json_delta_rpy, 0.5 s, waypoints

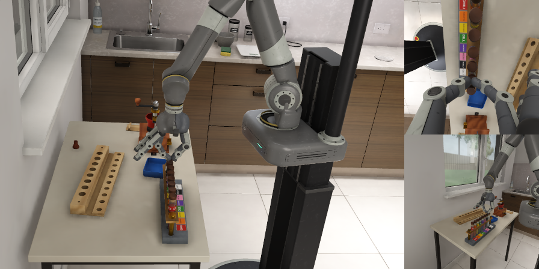R 419 -75 187, 0 0 -100, 97 -23 0, 0, tips 0 -13 175, 30 118 163, 0 9 177, -30 118 163. Base. Camera 887 1380 1059, -33 -83 -45, -94 33 9

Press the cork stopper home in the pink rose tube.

{"arm": {"position": {"x": 2.4, "y": 11.0, "z": -0.2}, "rotation": {"roll": 0.1, "pitch": 0.1, "yaw": -0.1}, "thumb": {"thumb_x": 0.0, "thumb_y": 24.2, "thumb_z": -11.6}, "index": {"index_x": 0.0, "index_y": -1.9, "index_z": 1.7}, "middle": {"middle_x": 0.0, "middle_y": -34.4, "middle_z": -20.1}, "ring": {"ring_x": 0.0, "ring_y": -0.7, "ring_z": 0.6}}, "base": {"forward": 0.1, "left": 0.0, "turn_left": 0.0}}
